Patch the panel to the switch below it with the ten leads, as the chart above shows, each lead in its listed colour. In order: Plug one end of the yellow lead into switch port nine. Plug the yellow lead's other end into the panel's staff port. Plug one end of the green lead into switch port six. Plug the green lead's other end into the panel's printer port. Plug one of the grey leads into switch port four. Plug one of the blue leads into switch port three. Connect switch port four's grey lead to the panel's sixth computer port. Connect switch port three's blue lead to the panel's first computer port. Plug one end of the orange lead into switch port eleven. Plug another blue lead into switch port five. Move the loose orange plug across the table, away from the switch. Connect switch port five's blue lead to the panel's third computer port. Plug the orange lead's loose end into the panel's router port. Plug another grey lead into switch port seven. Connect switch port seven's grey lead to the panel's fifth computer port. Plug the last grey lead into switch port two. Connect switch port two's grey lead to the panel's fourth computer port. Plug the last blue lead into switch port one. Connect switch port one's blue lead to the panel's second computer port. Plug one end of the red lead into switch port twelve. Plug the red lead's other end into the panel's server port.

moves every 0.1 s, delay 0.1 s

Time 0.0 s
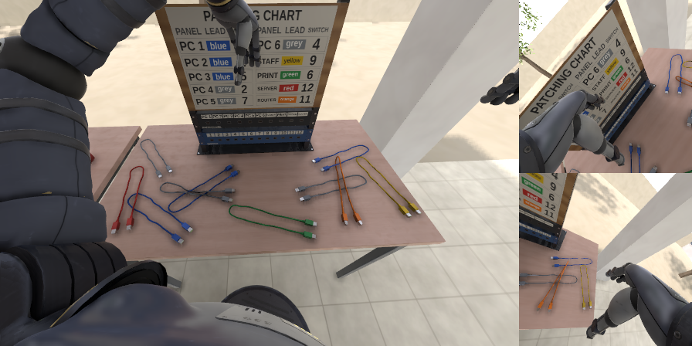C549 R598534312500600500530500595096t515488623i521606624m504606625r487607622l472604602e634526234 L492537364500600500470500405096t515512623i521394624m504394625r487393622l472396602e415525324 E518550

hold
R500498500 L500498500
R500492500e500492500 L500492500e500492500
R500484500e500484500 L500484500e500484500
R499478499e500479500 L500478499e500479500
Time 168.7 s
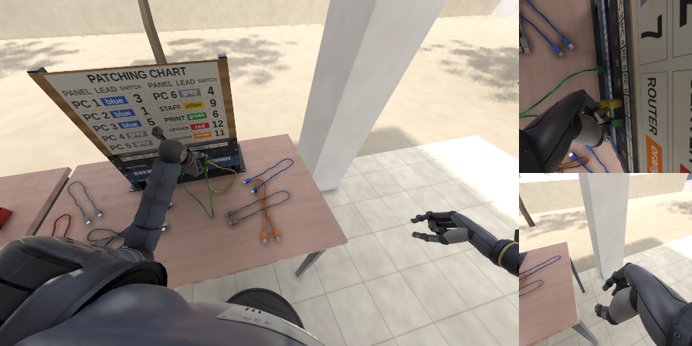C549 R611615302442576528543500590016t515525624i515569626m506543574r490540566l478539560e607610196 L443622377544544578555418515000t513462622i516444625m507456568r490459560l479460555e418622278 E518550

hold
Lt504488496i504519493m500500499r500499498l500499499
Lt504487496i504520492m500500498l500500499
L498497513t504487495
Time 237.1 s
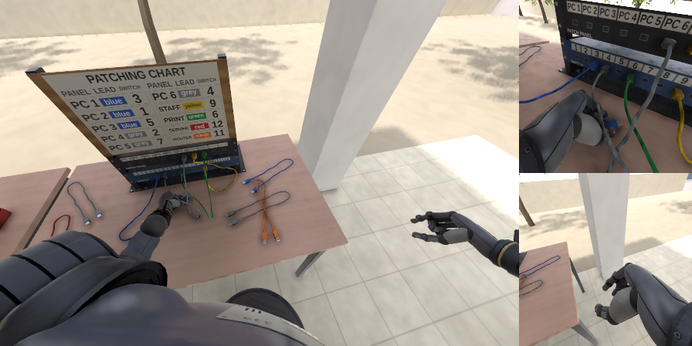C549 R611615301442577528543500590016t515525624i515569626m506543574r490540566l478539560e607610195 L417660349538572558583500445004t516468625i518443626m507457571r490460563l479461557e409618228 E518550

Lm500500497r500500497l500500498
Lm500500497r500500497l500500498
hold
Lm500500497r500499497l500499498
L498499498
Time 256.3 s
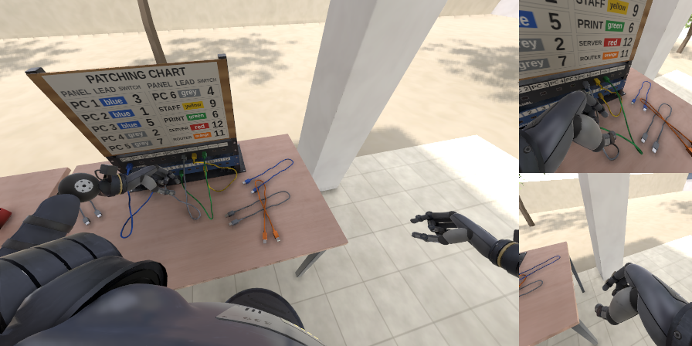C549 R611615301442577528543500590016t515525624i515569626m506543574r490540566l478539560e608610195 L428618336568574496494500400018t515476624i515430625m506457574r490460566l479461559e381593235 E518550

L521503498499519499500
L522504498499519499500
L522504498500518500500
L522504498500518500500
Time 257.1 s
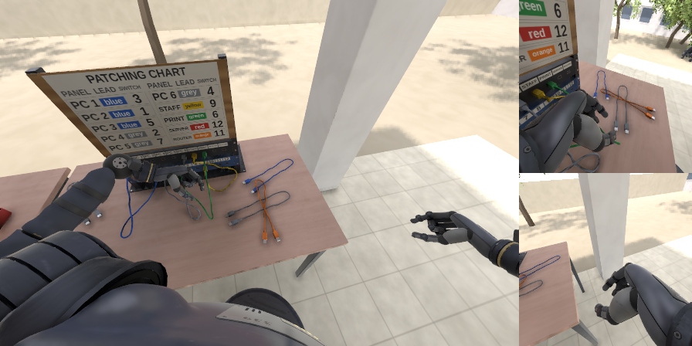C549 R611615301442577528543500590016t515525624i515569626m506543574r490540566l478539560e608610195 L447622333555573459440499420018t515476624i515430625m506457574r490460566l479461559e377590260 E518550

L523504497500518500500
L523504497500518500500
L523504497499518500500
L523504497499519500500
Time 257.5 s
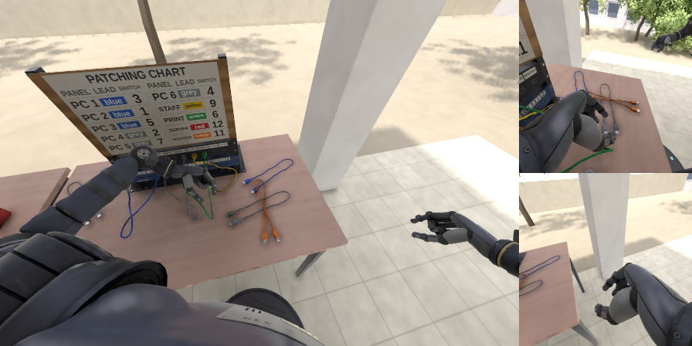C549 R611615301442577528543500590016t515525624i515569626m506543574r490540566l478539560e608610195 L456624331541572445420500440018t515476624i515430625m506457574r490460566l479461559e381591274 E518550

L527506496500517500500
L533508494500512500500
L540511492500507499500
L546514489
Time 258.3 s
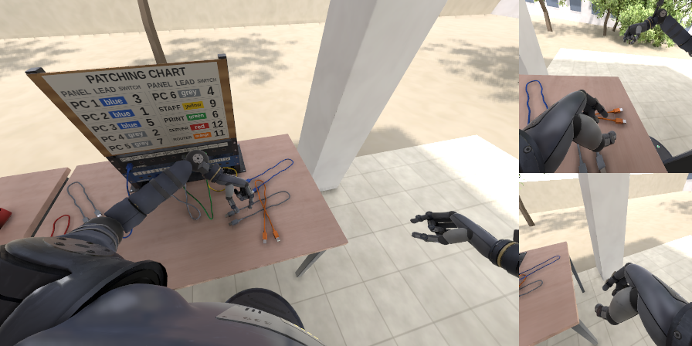C549 R611615301442577528543500590016t515525624i515569626m506543574r490540566l478539560e608610195 L489634324525571435407500464018t515476624i515430625m506457574r490460566l479461559e402607289 E518550

L542527487
L536530487
L526528488
L515522491
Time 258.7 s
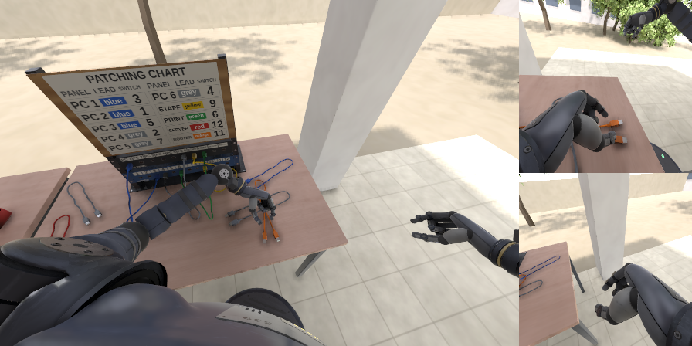C549 R611615301442577528543500590016t515525624i515569626m506543574r490540566l478539560e607610195 L507646319525571435407500464018t515476624i515430625m506457574r490460566l479461559e415615289 E518550

L506514494
hold
hold
hold
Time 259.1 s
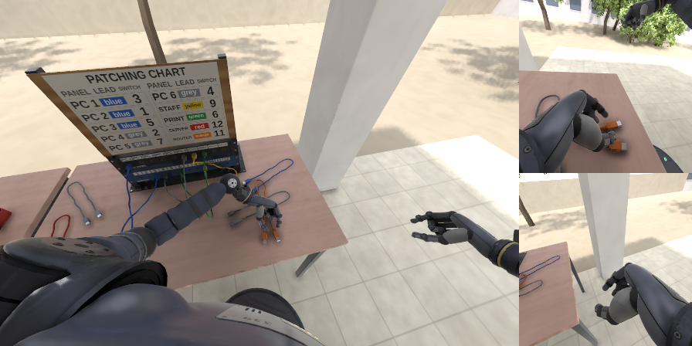C549 R611615301442577528543500590016t515525624i515569626m506543574r490540566l478539560e608610195 L512652316525571435407500464018t515476624i515430625m506457574r490460566l479461559e418618287 E518550

hold
L505509496
L509517491
L508518492500501500500
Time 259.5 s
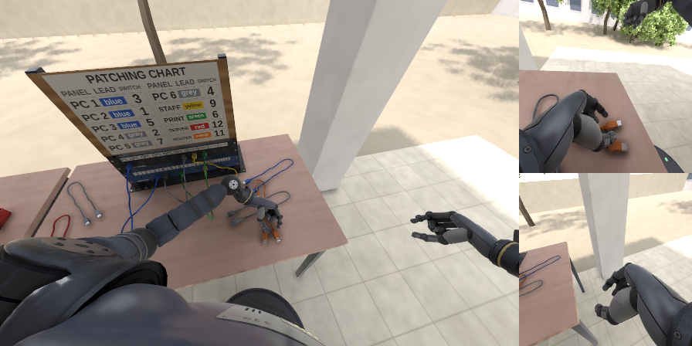C549 R611615301442577528543500590016t515525624i515569626m506543574r490540566l478539560e608610195 L513655315525572435407500464018t515476624i515430625m506457574r490460566l479461559e418618287 E518550

L503515496
L500510498
L499504499
hold
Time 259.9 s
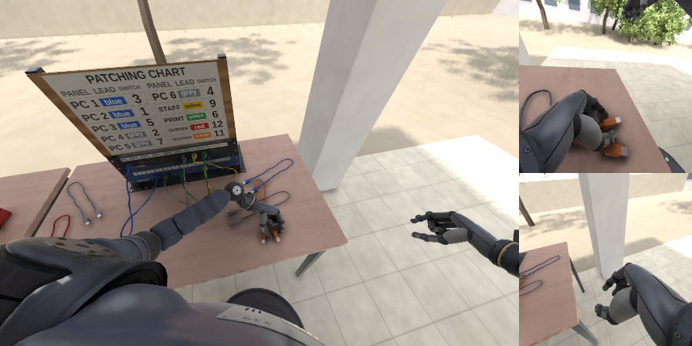C549 R611615301442577528543500590016t515525624i515569626m506543574r490540566l478539560e607610195 L515660314525572435407500464017t516475624i515430625m506457574r490460566l479461559e421620285 E518550

Lt499497500i500502500
Lt500492499i501507499m500500498r500499498l500499499
Lt500485497i502514497m500500497r500500497l500500497
L500501500t500482494i502518495m500500497r500500497
Lt500485495i502514496m500500497r500500497l501500497
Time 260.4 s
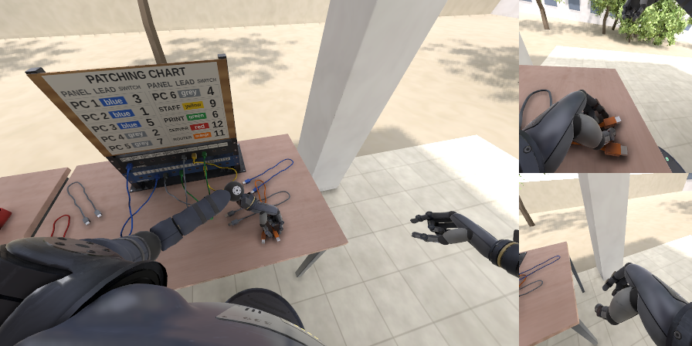C549 R611615301442577528543500590016t515525624i515569626m506543574r490540566l478539560e608610195 L514660314525572435407500464007t517468623i516437624m507457572r490460564l479461558e421620285 E518550

Lt500492498i501507498m500500497r500500497
Lt499498500i500502500m500500497r500500497l501499498
Lt499497500i500503500m500500497r500500497l500500498
Lt499496499i500504499m500500497l500500498
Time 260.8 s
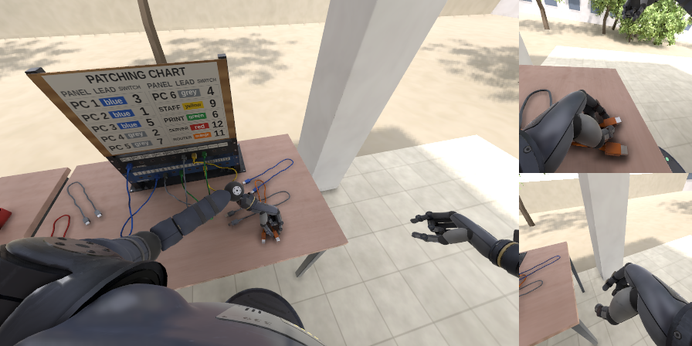C549 R611615301442577528543500590016t515525624i515569626m506543574r490540566l478539560e608610195 L515660314525572435407500464003t517466623i516439624m507457568r490460561l479460555e421620285 E518550

Lt499495499i500505499m500500497r500499497l500500498
L499498500
L497489503i501506499m500499498l500499499
L493478507
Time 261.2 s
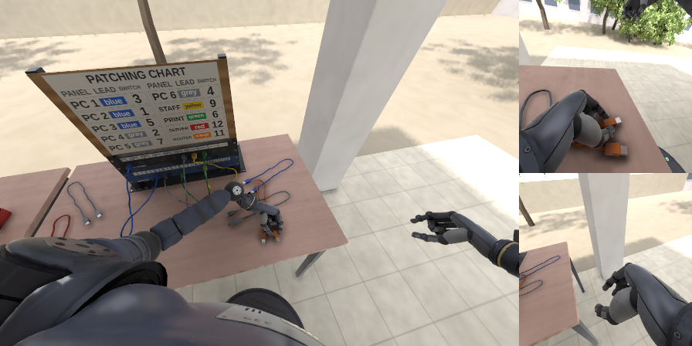C549 R611615301442577528543500590016t515525624i515569626m506543574r490540566l478539560e608610195 L514660314525572435407500464004t516466623i515439625m507457565r491459558l479460552e421620285 E518550

L484470516t500494498m500499498r499499499l500499499
L476469524500499500500
L477477523500493500500
L482488516500487500500i501507498m500499500r500499499l500499499
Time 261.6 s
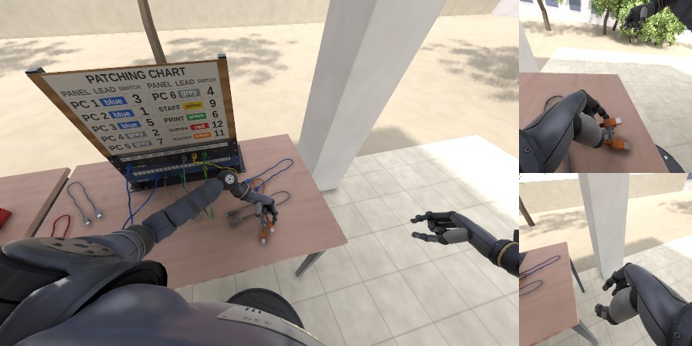C549 R611615301442577528543500590016t515525624i515569626m506543574r490540566l478539560e607610195 L508648320525572435407500463004t515466623i516439625m507456563r490458557l479459551e416616289 E518550

L486493510500483500500t501492499
L487494509500481500500t501493499r500499499
L487495509500481501500
L488495509500481501500t500493498
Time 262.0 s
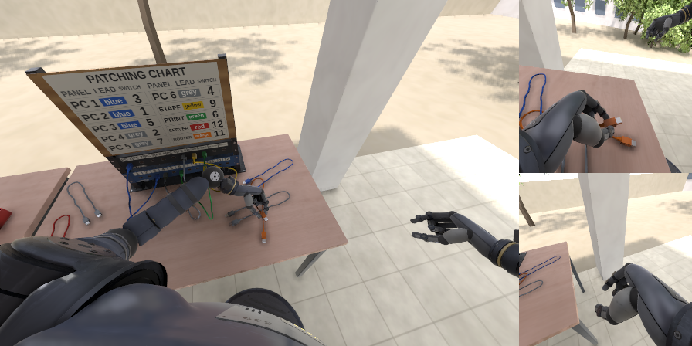C549 R611615301442577528543500590016t515525624i515569626m506543574r490540566l478539560e608610195 L502644326540572443418500442004t516466624i516439625m507455563r490458556l478458551e407614284 E518550

L488495509501481500500
L487496509501482500500
L488496509500482500500
L488496509500481500500
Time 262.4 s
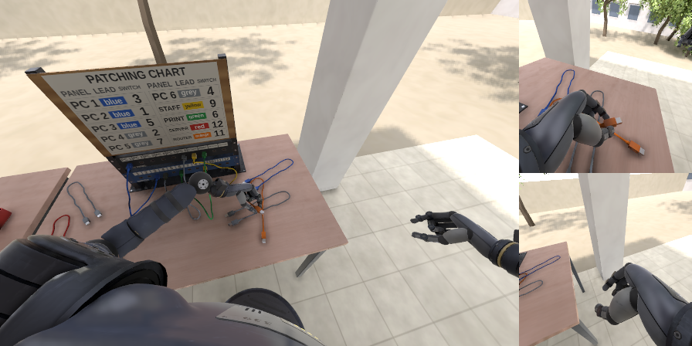C549 R611615301442577528543500590016t515525624i515569626m506543574r490540566l478539560e608610195 L496642331554573457438500422004t515466624i516439625m507455563r490457556l478458551e399612276 E518550

L488496509500481501500
L488496508500482501500
L489496508501482500500
L488496509501481500500
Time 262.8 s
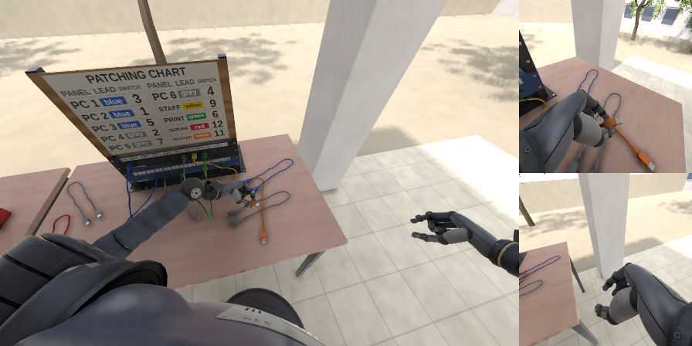C549 R611615301442577528543500590016t515525624i515569626m506543574r490540566l478539560e608610195 L492640335563573474462499407004t515466624i516439625m507455563r490457556l478458551e396611268 E518550

L489496509500481501500t501492498i501508498
L489497508500481501500
L489497508500481500500t501490497i501510497
L489497509500481501500t501493497i501508497r500499500
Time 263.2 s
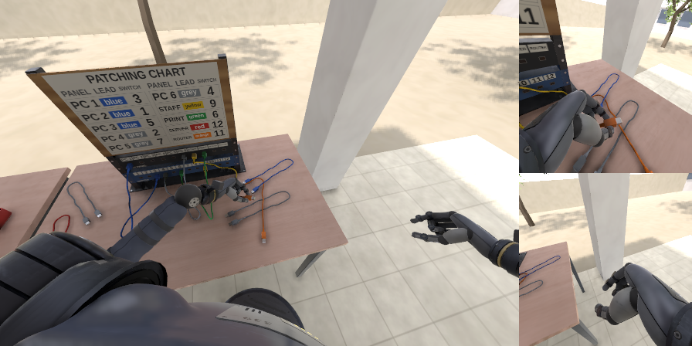C549 R611615301442577528543500590016t515525624i515569626m506543574r490540566l478539560e608610195 L487639340567574493490500400004t515465624i516439625m507455563r490457556l478458551e401617257 E518550

L489496509500482501500t501494498i501507498
L490496509500482501500t501492497i501509497
L490497508500481501500t501493498i501506498
L490497509500481501500t501491497i501508497
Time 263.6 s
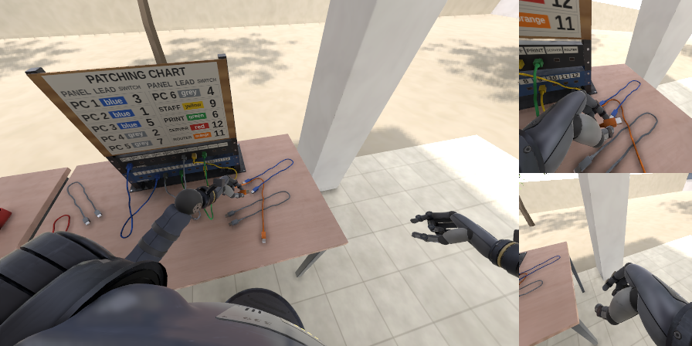C549 R611615301442577528543500590016t515525624i515569626m506543574r490540566l478539560e608610195 L482637344566574512518500402004t515466624i516439625m507455563r490457556l478458551e412623249 E518550

L491496509500481501500t501492498i501508498
L491496509500481501500t501494498i501507498
L490497509500482500500t501493498i501508498e522507499
L490497509500482500500t501494498i501507498e509503507
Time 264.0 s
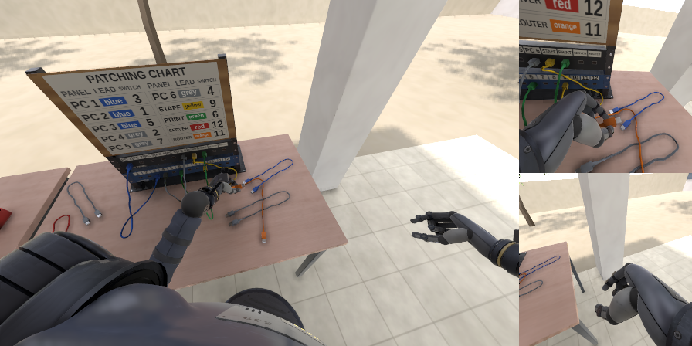C549 R611615301442577528543500590016t515525624i515569626m506543574r490540566l478539560e608610195 L477635349559575530546500411004t515465624i515439625m507455563r490457556l478458551e427629244 E518550

L490497510500481501500e504502512
L491496510500481501500e504502515
L491497510500481501500e503502518
L491497510499481501500e502501521
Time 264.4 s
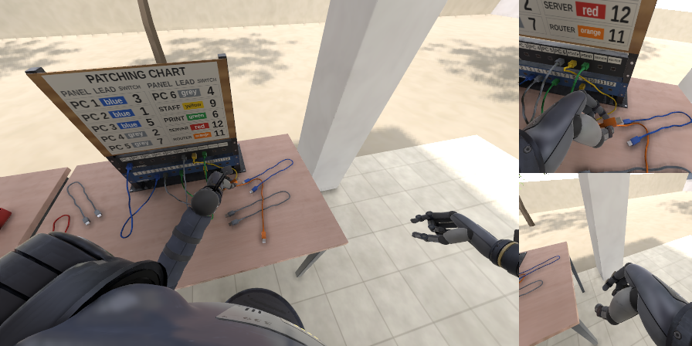C549 R611615301442577528543500590016t515525624i515569626m506543574r490540566l478539560e608610195 L472634354548575545569500427004t515465623i515439625m507455563r490457556l478458551e430630248 E518550

L491497510499482500500e506501522
L492497510500482500500e509501522
L492498510500481501500e511501523
L492498511499481501500e511499525
